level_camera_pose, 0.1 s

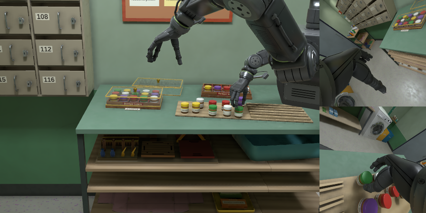R 369 509 1461, 0 100 0, -75 0 -66, 47, tips 12 9 104, 20 69 105, 5 69 105, -8 34 55, -18 33 50. L 23 231 1090, 0 100 0, 87 0 -50, 81, tips 13 10 103, 18 -89 104, 3 -90 105, -11 -90 102, -24 -88 86. Base. Camera 581, 0 34 94, 100 -1 0
R592627615500600500425500434047t500500500i500500500m500500500r500500500l500500500 L506558523500600500587500450081t500500500i500500500m500500500r500500500l500500500 B500500500

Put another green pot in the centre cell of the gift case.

R592631615500600500425500434041t500504500i500496500m500496500
